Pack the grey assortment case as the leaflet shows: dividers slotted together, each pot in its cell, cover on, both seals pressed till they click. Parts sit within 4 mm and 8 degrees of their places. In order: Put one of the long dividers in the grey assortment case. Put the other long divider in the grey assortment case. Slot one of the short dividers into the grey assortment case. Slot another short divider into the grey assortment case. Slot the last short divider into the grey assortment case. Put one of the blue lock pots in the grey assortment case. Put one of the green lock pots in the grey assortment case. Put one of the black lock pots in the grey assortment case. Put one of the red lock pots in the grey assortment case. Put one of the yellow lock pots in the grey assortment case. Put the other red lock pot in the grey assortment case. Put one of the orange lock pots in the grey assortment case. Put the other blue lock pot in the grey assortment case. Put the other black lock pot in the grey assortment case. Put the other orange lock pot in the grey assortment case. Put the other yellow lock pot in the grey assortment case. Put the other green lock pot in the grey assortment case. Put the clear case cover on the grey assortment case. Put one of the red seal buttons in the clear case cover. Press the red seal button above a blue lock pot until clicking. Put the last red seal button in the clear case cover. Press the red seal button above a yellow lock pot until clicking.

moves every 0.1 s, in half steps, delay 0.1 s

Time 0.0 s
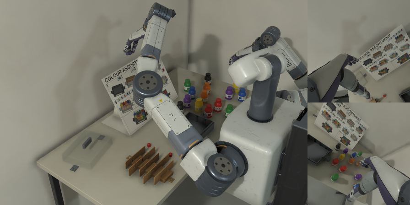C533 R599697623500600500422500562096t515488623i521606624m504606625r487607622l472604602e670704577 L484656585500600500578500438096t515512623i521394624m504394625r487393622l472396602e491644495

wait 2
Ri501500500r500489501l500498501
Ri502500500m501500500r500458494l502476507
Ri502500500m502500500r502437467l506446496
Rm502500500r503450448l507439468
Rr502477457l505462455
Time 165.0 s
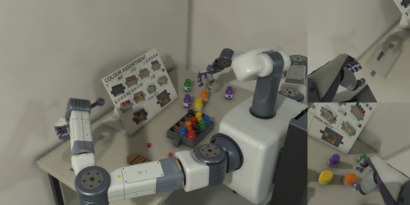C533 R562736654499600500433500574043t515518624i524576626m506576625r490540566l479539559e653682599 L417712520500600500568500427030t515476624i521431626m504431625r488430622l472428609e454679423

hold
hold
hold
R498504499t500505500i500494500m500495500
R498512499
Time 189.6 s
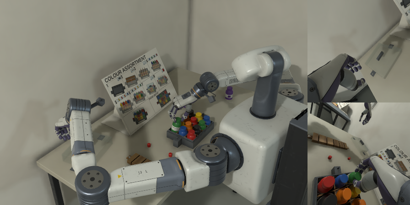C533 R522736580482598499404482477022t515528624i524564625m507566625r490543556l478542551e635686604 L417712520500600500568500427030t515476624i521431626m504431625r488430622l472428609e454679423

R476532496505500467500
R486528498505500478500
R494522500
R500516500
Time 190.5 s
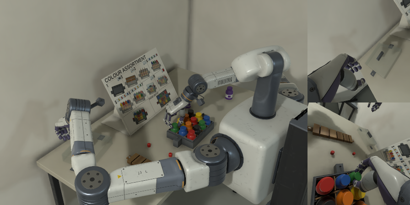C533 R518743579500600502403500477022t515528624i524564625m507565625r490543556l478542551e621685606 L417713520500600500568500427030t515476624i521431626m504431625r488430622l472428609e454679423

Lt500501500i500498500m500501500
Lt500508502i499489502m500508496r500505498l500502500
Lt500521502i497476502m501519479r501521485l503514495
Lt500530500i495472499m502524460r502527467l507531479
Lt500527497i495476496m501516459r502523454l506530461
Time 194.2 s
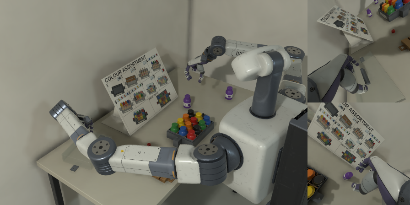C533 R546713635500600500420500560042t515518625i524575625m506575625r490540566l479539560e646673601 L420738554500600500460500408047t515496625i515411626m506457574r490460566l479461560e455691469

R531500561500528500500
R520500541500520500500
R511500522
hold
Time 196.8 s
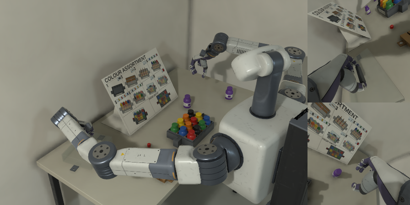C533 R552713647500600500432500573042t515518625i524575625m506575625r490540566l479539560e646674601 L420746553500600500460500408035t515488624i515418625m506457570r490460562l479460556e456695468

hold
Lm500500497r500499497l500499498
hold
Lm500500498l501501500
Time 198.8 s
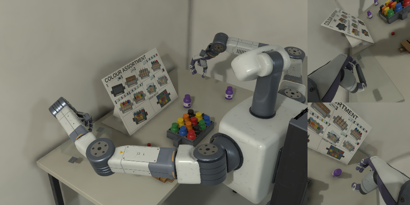C533 R552713647500600500432500573042t515518625i524575625m506575625r490540566l479539560e646674601 L421731554500600501460500408036t515488625i516418626m506457564r490459558l480462554e454689466

L599460491500506500500e487490443
L619488491499508497500e491504442
Re501494498 L623496495499508497500e495502455
L624500504501508498500
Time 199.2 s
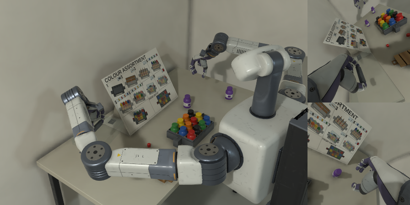C533 R552713647500600500432500573042t515518625i524575625m506575625r490540566l479539560e646674601 L437721552499600500457500410035t515488625i516418626m506457564r490459558l480462554e452686457

L623500512500508500500
L621500522500506500500
L619498532500506500500
L615500541501506498500
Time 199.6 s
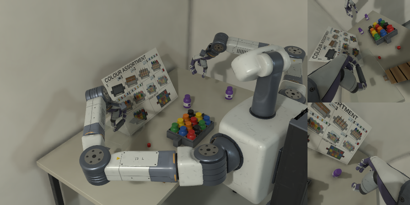C533 R552713647500600500432500573042t515518625i524575625m506575625r490540566l479539560e647673601 L460721554499600500453500412035t515488625i516418626m506457564r490459558l480462554e452686454

L612500549501508498500e509496556
L610500552501508498500
L610496554500508500500
L610498554500506500500
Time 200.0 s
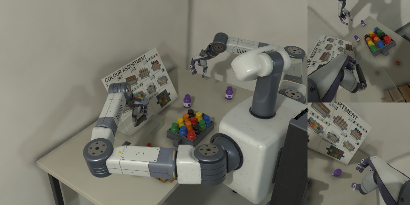C533 R552713647500600500432500573042t515518625i524575625m506575625r490540566l479539560e647673601 L482722563500600500449500414035t515488625i516418626m506457564r490459558l480462554e453686464

L610498554500506500500
L611500555500506500500e533494583
L611498555500508500500e537490583
L611498555500508500500e545488586
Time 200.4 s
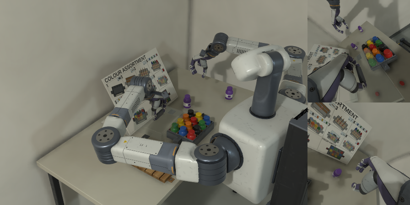C533 R552713647500600500432500573042t515518625i524575625m506575625r490540566l479539560e647673601 L503721573500600500445500416035t515488625i516418626m506457564r490459558l480462554e458686479

L607498555501506498500e547488580
L604500552501506498500e549494575
L592502545502506501500e549498566
L565508531e538502548
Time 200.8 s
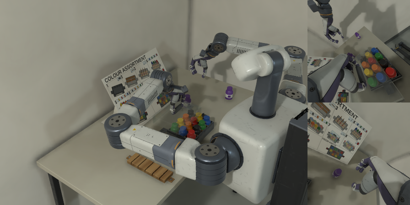C533 R552713647500600500432500573042t515518625i524575625m506575625r490540566l479539560e647673601 L526722584500600500441500419035t515488625i516418626m506457564r490459558l480462554e470684498

L534516516e521506524
L508518506e505510504
L502512501501500498500e499508497
hold
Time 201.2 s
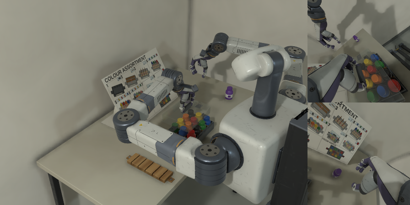C533 R552713647500600500432500573042t515518625i524575625m506575625r490540566l479539560e647673601 L532724588500600500440500420035t515488625i516418626m506457564r490459558l480462554e472685501

L501504498
hold
L500500500
hold
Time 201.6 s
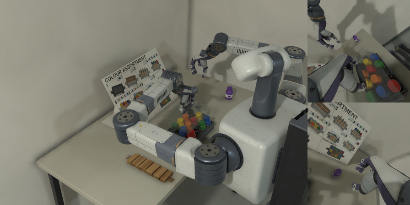C533 R552713647500600500432500573042t515518625i524575625m506575625r490540566l479539560e647673601 L532725588500600500440500420035t515488625i516418626m506457564r490459558l480462554e472685501

hold
hold
L508502497
L518504492
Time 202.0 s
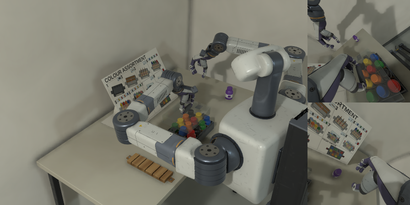C533 R552713647500600500432500573042t515518625i524575625m506575625r490540566l479539560e647673601 L532725588500600500440500420035t515488625i516418626m506457564r490459558l480462554e472685501

L526510489498500499500
L528514490
L520524493
L510530498
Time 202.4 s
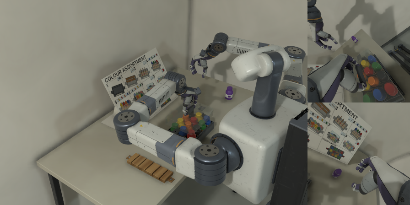C533 R552713647500600500432500573042t515518625i524575625m506575625r490540566l479539560e647673601 L537727586501600500440500420035t515488625i516418626m506457564r490459558l480462554e473687502

L500530500
L498522499
L498518499
L500514500
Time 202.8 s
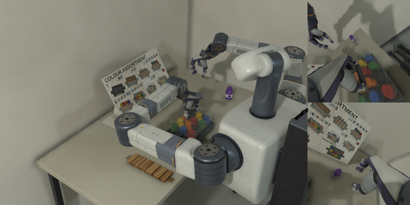C533 R552713647500600500432500573042t515518625i524575625m506575625r490540566l479539560e647673601 L537733586501600499440500420035t515488625i516418626m506457564r490459558l480462554e473690501

L500514500
L500514500
L498514499
L498510499
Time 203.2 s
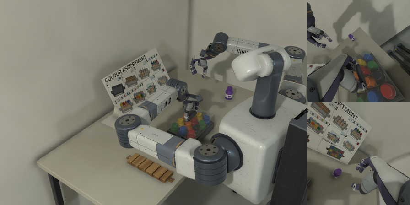C533 R552713647500600500432500573042t515518625i524575625m506575625r490540566l479539560e647673601 L538735586501600500440500420035t515488625i516418626m506457564r490459558l480462554e473691501

L500506500
hold
hold
hold
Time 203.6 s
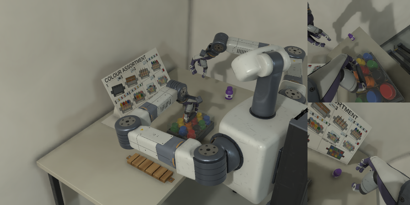C533 R552713647500600500432500573042t515518625i524575625m506575625r490540566l479539560e647673601 L538737586501600500440500420035t515488625i516418626m506457564r490459558l480462554e474692501

R503500488t500501500 L499500497t501487499i501514499l500500501
R505502472500498500500t501509499i500496500m500496499r500500499l500500499 Lt500496500i500505500l500500501
R510504444500494500500t500503500i500498500m500498500r500500501l501500500 Lt500501500i500499500l501500500
R514506419500488500500t501512498i499494499m500494499r500500499l500500499 L500498500t500504500i500497500l501500500
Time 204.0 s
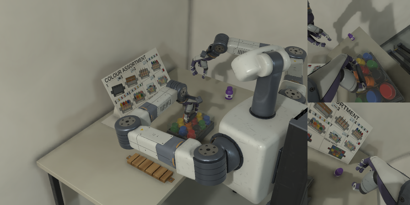C533 R553713642500600500431500572034t515523624i524573625m506573625r490540566l479539559e649673600 L537737586501600500440500420037t515488625i515416626m506457564r490459558l479462554e473692501

R513506395500484500500t500498500i500501500m500500501r500500501l500500501 L500488500t500505500i500496500
R509506385500484500500i500501500 L500470500t500507500i500494500m500500504r500500502l500500502
R500508381500484500500 L500440500i500496500m500500506r500499504e497460503
R491510380500482500500m500501500 L498416499m500500506r500501505l500499504
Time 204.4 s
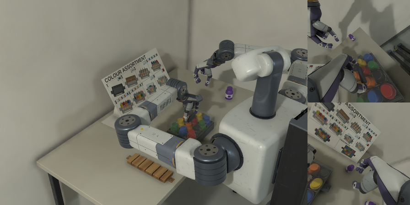C533 R554714624500600500424500565035t515523624i524573625m506572626r490540566l478539560e655674598 L537733586501600500440500420045t515494625i515411626m506457567r491459559l479462555e473691501

R482510382498482499500l500500499 L487400495500498500500m500500505
R472510385498482499500e476490510 L470404483500492500500m500500504r500501503l500499503
R460510388498482499500t500499500 L441430471500480500500
R451510389500482500500 L415462458500468500500r500500502
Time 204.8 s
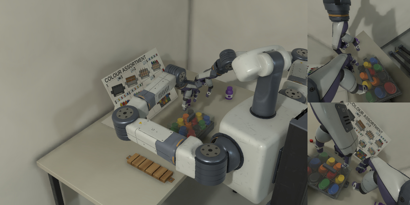C533 R550716599500600500417500555036t515521624i524573625m506573625r490540566l478539559e653673599 L532714583500600500444500417048t515496625i515410626m506457574r491460564l479461559e470679498

R442510394500482500500 L397488451500460500500
R434510397498484499500 L390496446500458500500r499500502e444488410
R430508402498484499500 L389500445498458499500
R428508403499484502500e386488520 L389500445498460499500
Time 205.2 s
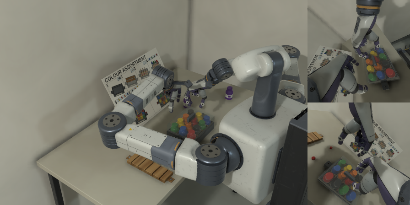C533 R538718579500600500411500546037t515521624i524573625m506573625r490540566l478539559e636672604 L512713573501600500468500405048t515496625i515410626m506457574r490460566l479461560e459677482

R427508405499484502500e382484512 L390500446499460502500
R426510407500484500500 L390500446499460502500
R426510407500484500500 L390502446499460502500
R426512407500484500500 L388500447500458500500e480496414
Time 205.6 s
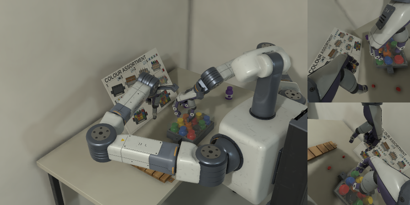C533 R526720564500600500407500537037t515521624i524573625m506573625r490540566l478539559e619670606 L494713564500600500491500400048t515496625i515410626m506457574r490460566l479461560e454677469

R431528411500484500500 L390500446500460500500e484496418
R439550423500486500500 L390498446500460500500e489492422
R459580446 L390500446499460502500
R478602474499496502500 L390502446499458502500
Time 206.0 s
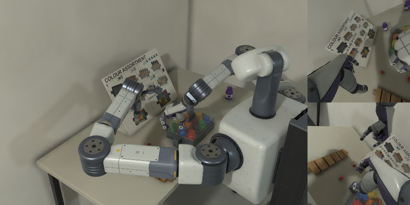C533 R513729546500600500404500528037t515521624i524573625m506573625r490540566l478539559e593674602 L470713553500600500521500402048t515496625i515410626m506457574r490460566l479461560e451676450

R494608493 L391500449500460500500
R500602500 L391500449498460499500
R503578499e501546498 L390500446498460499500
R500550500 L390500446499460502500
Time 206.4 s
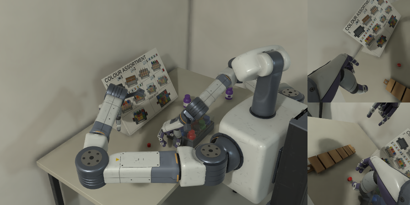C533 R512746546500600500404500527037t515521624i524573625m506573625r490540566l478539559e591684601 L452713544501600500543500410048t515496625i515410626m506457574r490460566l479461560e451677441

R500524500 L398500449499462502500
R500512500 L408500455499464502500e504492469
L429500466500474500500e503494477
R500502500 L453500478500482500500
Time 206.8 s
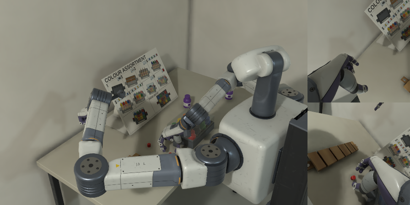C533 R512751545500600500404500527037t515521624i524573625m506573625r490540566l478539559e591688601 L433713534500600500564500423048t515496625i515410626m506457574r490460566l479461560e451677434

L477500488
L492500494499496502500
hold
hold
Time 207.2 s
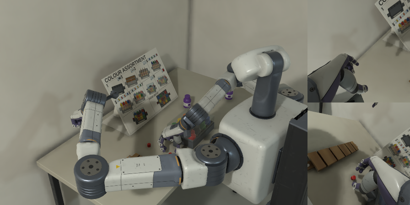C533 R512751545500600500404500527037t515521624i524573625m506573625r490540566l478539559e591689601 L429713532500600500568500427048t515496625i515410626m506457574r490460566l479461560e452677432

R500510500t500504500i500496500m500495500
R500522500
R500530500t500504500i500496500m500495499
R500530500t500503500i500496500m500494499
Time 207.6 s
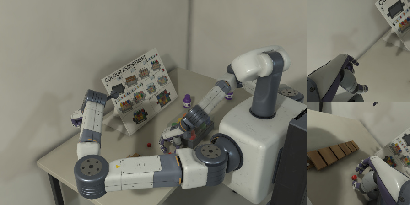C533 R512753545500600500404500527030t515524624i524569625m506569625r490540566l478539559e591690601 L429713532500600500568500427048t515496625i515410626m506457574r490460566l479461560e452677432

R500520500t500503500i500496500m500495500
Rt500503500i500496500
Rt500504500i500496500m500496500
Ri500496500m500495500
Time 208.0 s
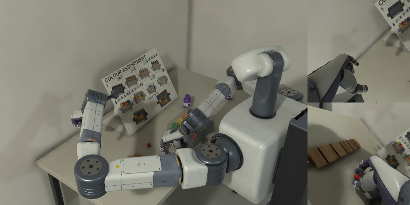C533 R512757545500600500404500527022t515527624i524565625m506563625r490540566l478539559e591693600 L429713532500600500568500427048t515496625i515410626m506457574r490460566l479461560e452677432

Rt500504500i500496500m500495500
Rt500504500i500496500m500495500
Rt500504500i500496500m500495500
Rt500504500i500496500m500495500
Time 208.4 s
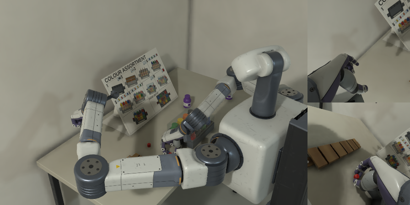C533 R512757545500600500404500527011t516532624i524559625m507557625r490540566l478539559e591693600 L429713532500600500568500427048t515496625i515410626m506457574r490460566l479461560e452677432

Rt499500500i500496500m499500500
Ri500495500m500501500
Rt500505499i500499500m500497499r500500499
Rt501510498i499498499m500494498r500500498l501500498
